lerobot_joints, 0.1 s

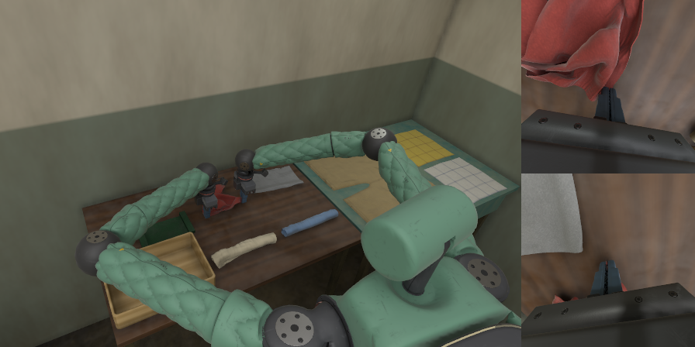R joints 99 12 -115 79 -77 69 -36, 865 76 16, 1 0 -100, -99 -15 -1, 3. L joints 85 46 -95 97 85 -82 -30, 820 246 14, 0 0 -100, -99 -14 0, 1. Torso joints 586. Camera -224 486 1073, 72 -32 -62, -35 -93 7
{"right_j1.pos": 98.8, "right_j2.pos": 12.4, "right_j3.pos": -115.1, "right_j4.pos": 79.0, "right_j5.pos": -77.1, "right_j6.pos": 68.5, "right_j7.pos": -36.2, "right_grip.pos": 3, "left_j1.pos": 85.3, "left_j2.pos": 45.9, "left_j3.pos": -94.7, "left_j4.pos": 96.7, "left_j5.pos": 85.3, "left_j6.pos": -82.4, "left_j7.pos": -30.4, "left_grip.pos": 1, "t1.pos": 585.8}

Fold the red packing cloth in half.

{"right_j1.pos": 98.8, "right_j2.pos": 12.4, "right_j3.pos": -115.1, "right_j4.pos": 79.0, "right_j5.pos": -77.1, "right_j6.pos": 68.5, "right_j7.pos": -36.2, "right_grip.pos": 1, "left_j1.pos": 85.3, "left_j2.pos": 46.1, "left_j3.pos": -94.7, "left_j4.pos": 97.0, "left_j5.pos": 85.1, "left_j6.pos": -82.3, "left_j7.pos": -30.2, "left_grip.pos": 5, "t1.pos": 585.6}
